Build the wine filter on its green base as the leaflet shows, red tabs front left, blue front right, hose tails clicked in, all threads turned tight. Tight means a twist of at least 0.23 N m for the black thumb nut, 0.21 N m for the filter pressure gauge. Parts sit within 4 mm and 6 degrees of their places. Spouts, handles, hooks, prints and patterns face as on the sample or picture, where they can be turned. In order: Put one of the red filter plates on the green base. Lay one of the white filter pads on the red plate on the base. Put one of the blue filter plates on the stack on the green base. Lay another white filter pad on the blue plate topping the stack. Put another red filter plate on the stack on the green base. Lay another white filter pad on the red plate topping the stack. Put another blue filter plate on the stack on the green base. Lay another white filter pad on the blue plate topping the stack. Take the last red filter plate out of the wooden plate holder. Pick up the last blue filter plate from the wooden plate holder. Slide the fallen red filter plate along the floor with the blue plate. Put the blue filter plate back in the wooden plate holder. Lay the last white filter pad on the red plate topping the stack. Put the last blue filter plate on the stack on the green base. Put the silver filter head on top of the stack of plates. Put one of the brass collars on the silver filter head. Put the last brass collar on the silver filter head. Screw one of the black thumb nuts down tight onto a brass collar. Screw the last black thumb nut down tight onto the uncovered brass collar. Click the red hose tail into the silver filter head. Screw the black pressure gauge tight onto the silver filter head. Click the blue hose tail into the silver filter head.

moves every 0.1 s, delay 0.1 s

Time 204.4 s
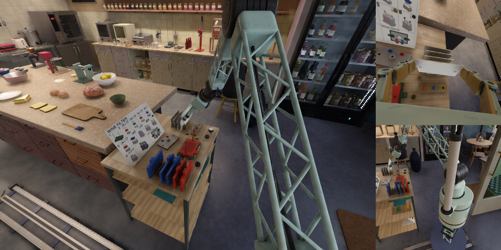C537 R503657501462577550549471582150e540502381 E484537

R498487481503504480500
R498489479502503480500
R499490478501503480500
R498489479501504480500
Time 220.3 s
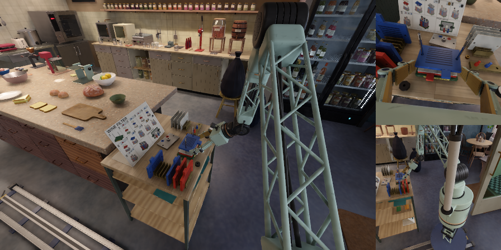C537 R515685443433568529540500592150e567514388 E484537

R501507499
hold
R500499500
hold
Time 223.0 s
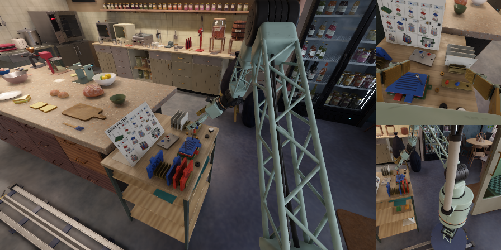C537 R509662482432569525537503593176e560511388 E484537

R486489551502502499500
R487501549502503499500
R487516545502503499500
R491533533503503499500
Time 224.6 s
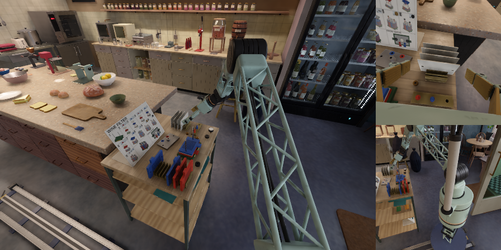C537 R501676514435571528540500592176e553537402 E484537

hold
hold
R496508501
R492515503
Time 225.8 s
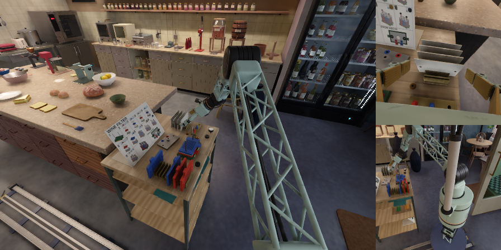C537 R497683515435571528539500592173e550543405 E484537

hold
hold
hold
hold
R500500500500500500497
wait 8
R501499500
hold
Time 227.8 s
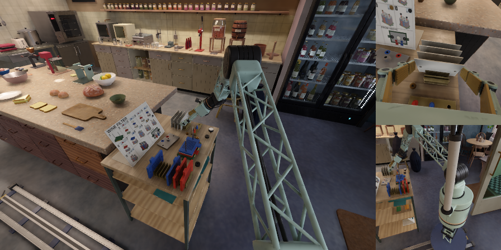C537 R498682515435570528540500592150e550542404 E484537

R500454496502502497500
R499454489504505494500
R499463484506507491500
R499474480508508488500
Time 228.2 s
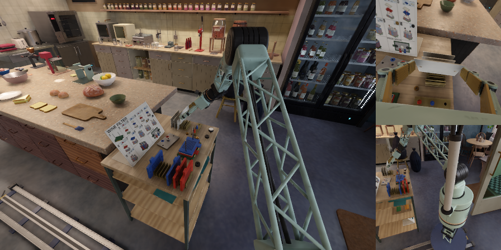C537 R498664513439572534543495590150e548524396 E484537

R500482479508507485500
R500487479507506483500
R500489480506506482500
R500490479504505481500
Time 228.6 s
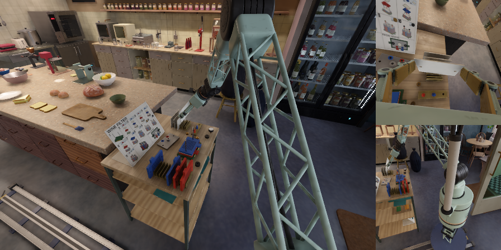C537 R498654505457576549550474583150e539504383 E484537

R500491479503504480500
R500492479503504480500
R500493478502504480500
R500494478502504481500
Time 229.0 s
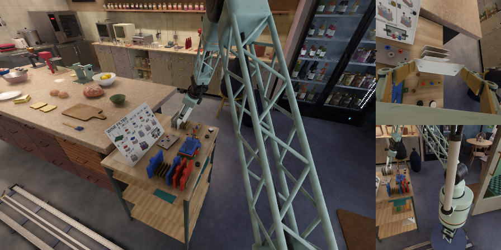C537 R498649497482581556546456577150e527492372 E484537

R501496478500504482500
R501495479498504482500
R501494479497504481500
R500492479497504480500
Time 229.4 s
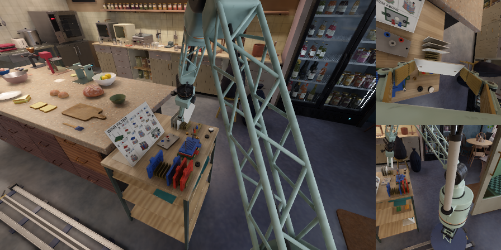C537 R499645489505581558537444575150e515488364 E484537

R500491479496505480500
R500491480494505480500
R500491480492506481500
R499491480491507482500
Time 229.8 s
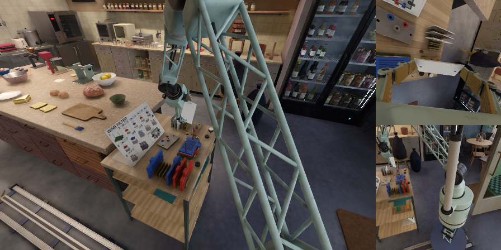C537 R499640480530580553524440576150e504487360 E484537

R499490479490507483500
R499490479489508485500
R500490480487509486500
R500492481485509488500
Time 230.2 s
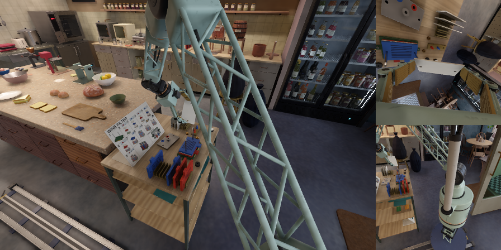C537 R499635471552577538519447582150e494491360 E484537

R500493480485509490500
R500495480484509492500
R499498481483510494500
R500502483482510495500
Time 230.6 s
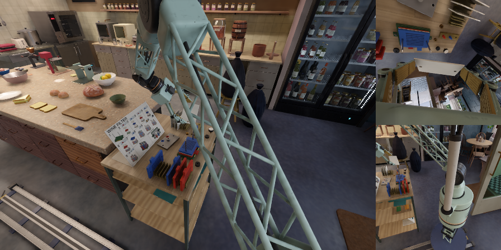C537 R499632462565575515523463590150e489499365 E484537

R500505483482509497500
R500514483482508499500
R500524483483508500500
R500537488486507500500
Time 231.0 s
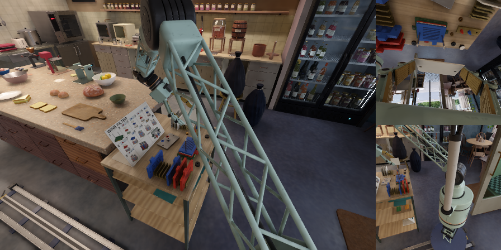C537 R499633454567573487533486593150e487510374 E484537

R500547493490505500500
R500547497
R500536499
R500521499
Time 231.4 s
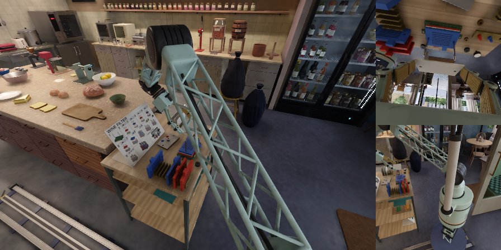C537 R499651450565570472540500592150e486527384 E484537

hold
hold
hold
R500500500500500501500
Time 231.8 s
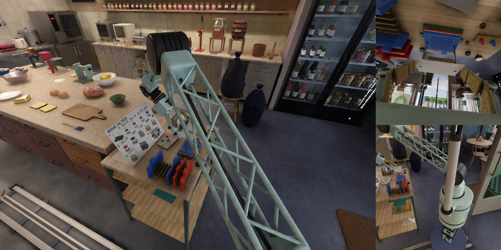C537 R499656450565570472540500592150e485530386 E484537

R500502501
R499506501
R499512501
R499516501
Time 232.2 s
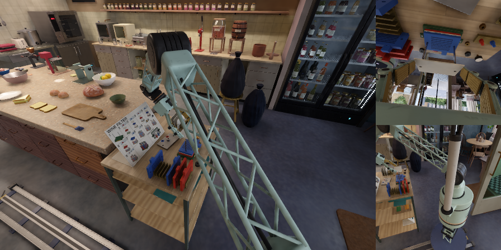C537 R499657450565571472540500592150e485530386 E484537

R500519501
R500529500
R500539500
R500545500
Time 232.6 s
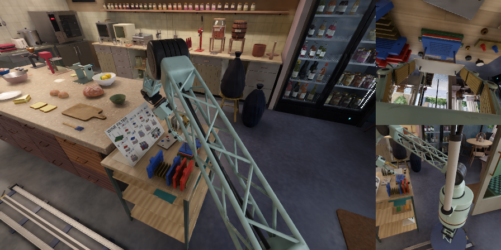C537 R499666451565571472540500592150e484536389 E484537

R500542500
R500531500
R499520500
R499509500
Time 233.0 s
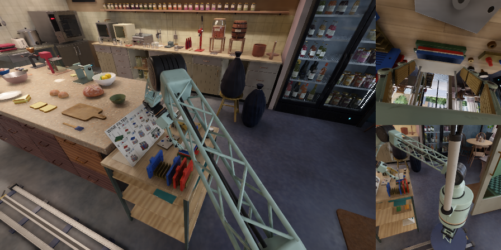C537 R499684451565570471540500592150e482549393 E484537

R500503500
hold
hold
R500499500500500500516
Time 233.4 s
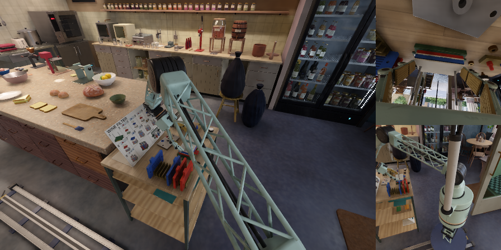C537 R499686451565571472540500592150e482550393 E484537

hold
hold
hold
hold
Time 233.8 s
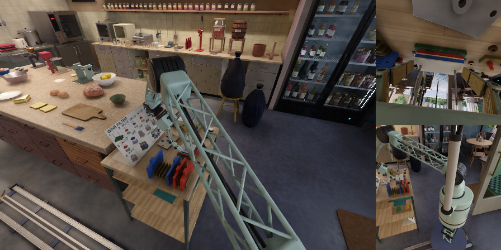C537 R499686451565571472540500592166e482549393 E484537

hold
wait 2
R498490501
R496478501500500500510
R494463501
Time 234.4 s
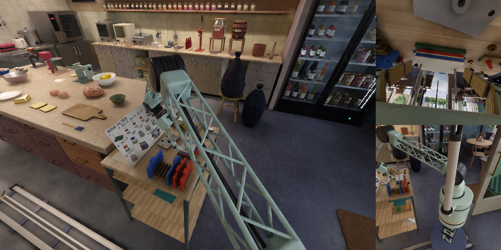C537 R498683451565571472540500592166e482549393 E484537

R493455499
R492454488499500500500
R492460474
R493474461
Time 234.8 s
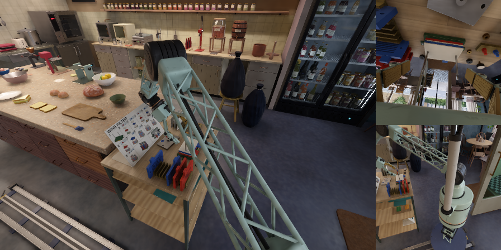C537 R495665448564571472539500592176e482536387 E484537

R493485452498501499500
R494492447
R495493447
R495493447
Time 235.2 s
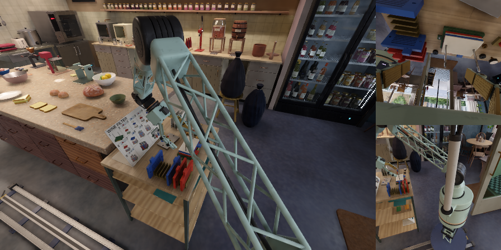C537 R492659427565571473539500592176e479519376 E484537

R495493447
R495494446
R495497447499502500500
R495509454
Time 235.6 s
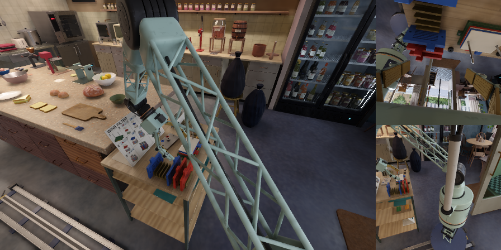C537 R490656404566571473538499592176e476507365 E484537

R496522462499502501500
R498527478
R499523491
R499515499
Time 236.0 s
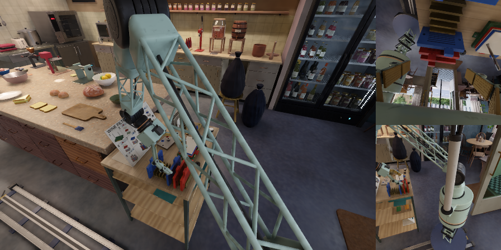C537 R489664391565571473539499592176e471505360 E484537

hold
hold
hold
R500511500
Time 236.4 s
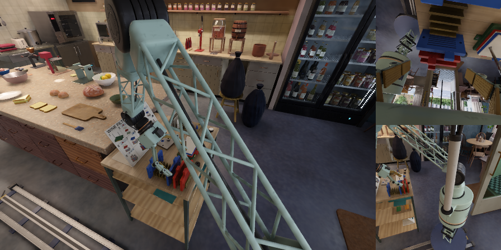C537 R488666391565571472540500592176e471508362 E484537

R501522500
R501527500
R501524500500499500500
R500514500
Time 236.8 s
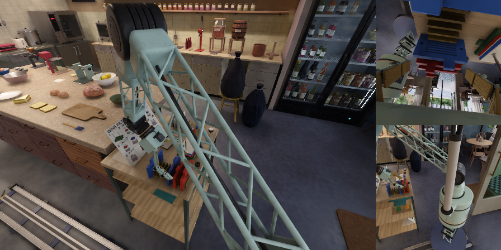C537 R489675391565570471540500592176e469513365 E484537

hold
hold
R500500500501500501469
hold
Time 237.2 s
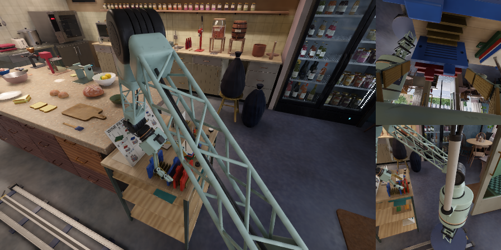C537 R489677391565571472539500592176e468515366 E484537

hold
hold
hold
hold
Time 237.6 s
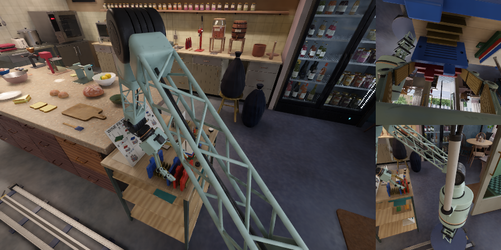C537 R489678391565571472539500592150e468515366 E484537

R500500500500500500494
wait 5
R500489500
R500477500
R500462500
R500452500
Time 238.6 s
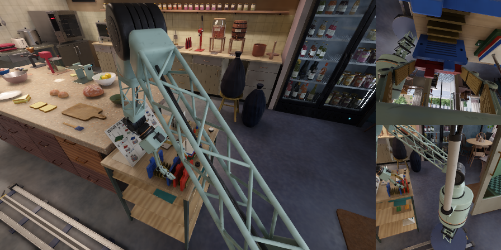C537 R489673391565571472539500592150e469512364 E484537

R500447500
R501447502500500499500
R503451506504497500500
R506457510509494502500
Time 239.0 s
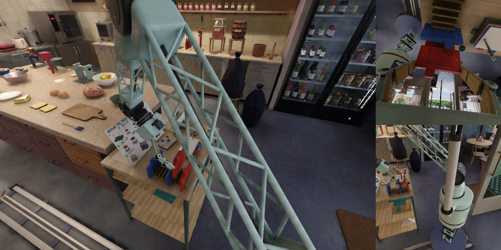C537 R489651391564573474539499592150e476496354 E484537

R507469514513492504500
R508481516514492506500
R508491518514492507500
R508496518513491508500
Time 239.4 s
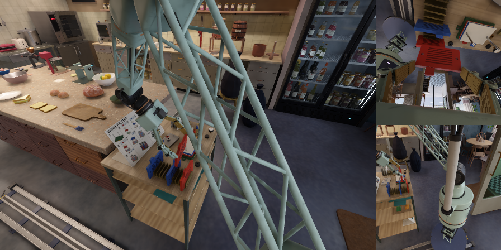C537 R492638397560579493530485594150e485480341 E484537

R508501519513491510500
R508504519512492512500
R509506519511494514500
R509507520510494515500
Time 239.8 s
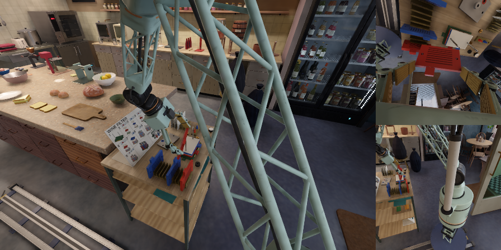C537 R496638405549586516522471593150e494470333 E484537

R510508520509495516500
R510508520508496517500
R509508521507497518500
R509509520505498518500
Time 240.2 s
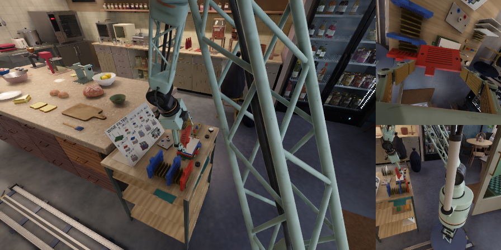C537 R500641414526591531523463590150e507465330 E484537

R509509520504499518500
R510509520503499519500
R510508519502500519500
R510508520501500519500
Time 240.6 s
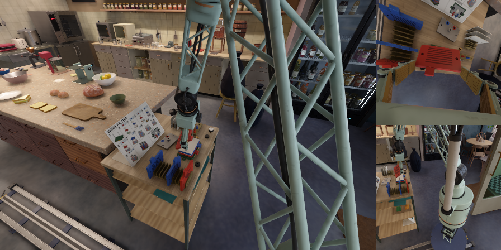C537 R504645422501593537530464588150e521464335 E484537

R509507520500500519500
R510506520499500519500
R510507518498499519500
R509506521499499519500
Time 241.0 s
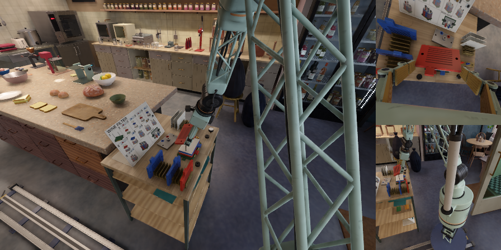C537 R508649430476590537539474588150e535468345 E484537

R509507519498499519500
R509507519498499519500
R510507518498498518500
R509508516498497517500
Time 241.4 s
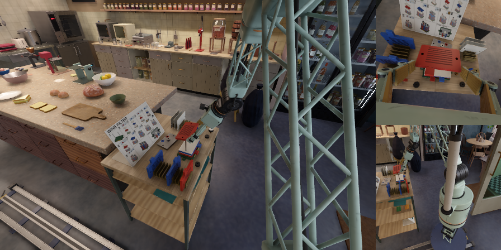C537 R511652438452581533542489590150e550478357 E484537

R507511512498498513500
R504512508499499509500
R502508504
hold
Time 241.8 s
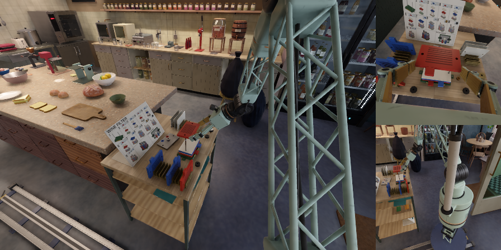C537 R514656443436571527539500592150e562489369 E484537

hold
R500500500500500500500
hold
R500500500500500501500
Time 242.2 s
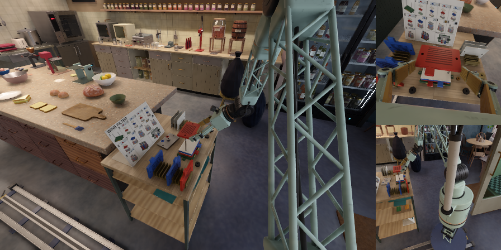C537 R515657443435571528540500592150e562490370 E484537

R502504499500500502500
R504508499501500503500
R504510499501500503500
R502510499
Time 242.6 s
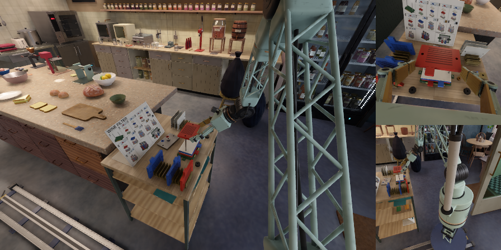C537 R515659443434569528540500592150e564492372 E484537

R500510499
R500511500
R500510500
R500509500
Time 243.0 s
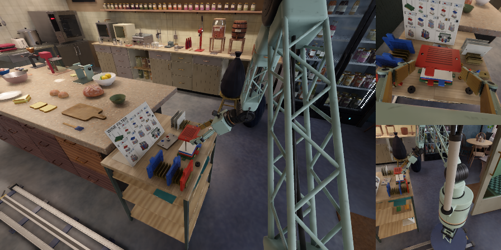C537 R516664443433569529540501592150e565496375 E484537

R500505500
hold
hold
hold
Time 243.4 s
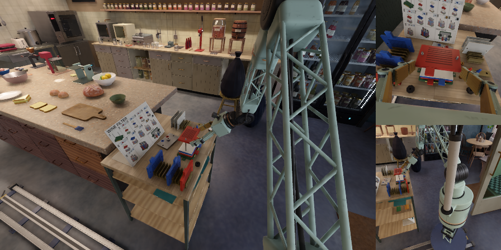C537 R516666443433569529540501592150e566498377 E484537

R500511500
R500524500
R500535500
R501537499
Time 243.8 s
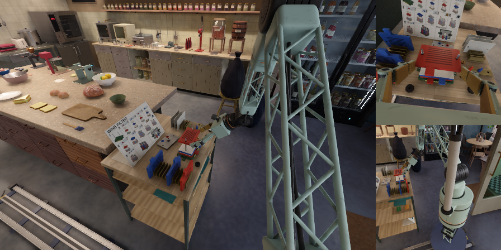C537 R515671443433569529540500592150e566502380 E484537

R501530500
R500521500
R500509499
hold
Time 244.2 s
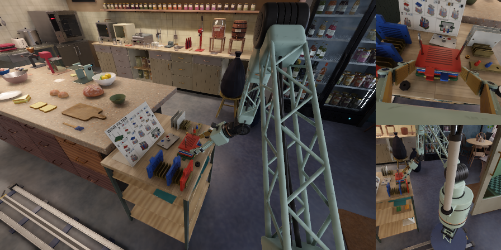C537 R516685443433568528539501592150e568513388 E484537

hold
hold
R500500500500500500515
hold
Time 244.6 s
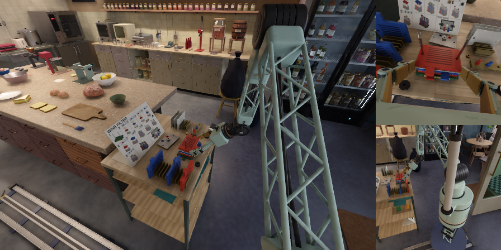C537 R515685443433569529540500592150e567513388 E484537

hold
hold
hold
hold
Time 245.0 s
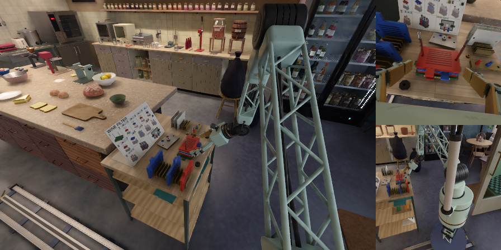C537 R515685443433569529540500592165e567513388 E484537

hold
hold
R502491500
R504479500500500500511
R505466505500499500500
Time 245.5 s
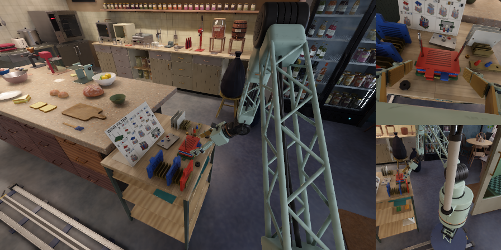C537 R516683443433569529540500592165e567512387 E484537

R503462515
R497467529499499501500
R490477540499498501500
R485489547
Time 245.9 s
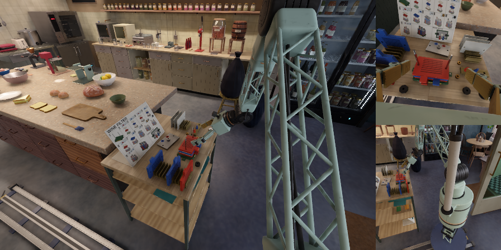C537 R516668452433569527539501592176e566502381 E484537

R483495549
R483498550
R484499550501501500500
R483498549
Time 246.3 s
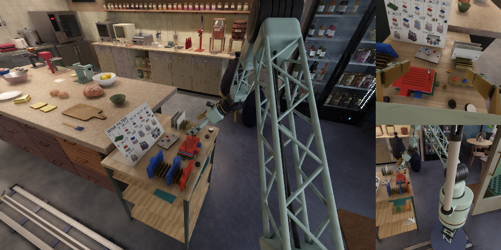C537 R510666473432569524537503593176e561508385 E484537

R482497549
R482498550502502500500
R483498550
R482499550503503499500
